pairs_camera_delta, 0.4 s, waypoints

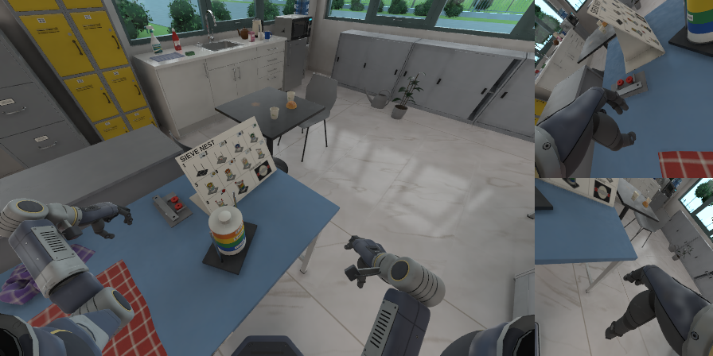R 267 264 603, -1 71 71, 0 -71 71, 96, tips 15 -12 123, 21 102 125, 4 107 125, -12 107 122, -28 105 102. L -502 170 661, 0 71 70, -42 64 -64, 44, tips 15 -17 124, 24 -77 125, 6 -77 125, -10 -40 66, -21 -39 60. Base. Head 0 45. Camera 1515, 0 -71 -71

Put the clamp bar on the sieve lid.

R: position x=+0 y=+0 z=+1 rotation rx=-0.1 ry=+0.0 rz=+0.0 thumb thumb_x=+0 thumb_y=+0 thumb_z=+0 index index_x=+0 index_y=+4 index_z=-2 middle middle_x=+0 middle_y=+0 middle_z=+0 ring ring_x=+0 ring_y=+0 ring_z=+0 little little_x=+0 little_y=+0 little_z=-1 | L: position x=+0 y=+0 z=+0 grip=+1 thumb thumb_x=+0 thumb_y=+1 thumb_z=+0 index index_x=+0 index_y=+0 index_z=+0 middle middle_x=+0 middle_y=+0 middle_z=+0 ring ring_x=+0 ring_y=+0 ring_z=+0 little little_x=+0 little_y=+0 little_z=+0 | base forward=-13 left=+65 turn_left=-10.2 | head pan=+0.1 tilt=+0.0
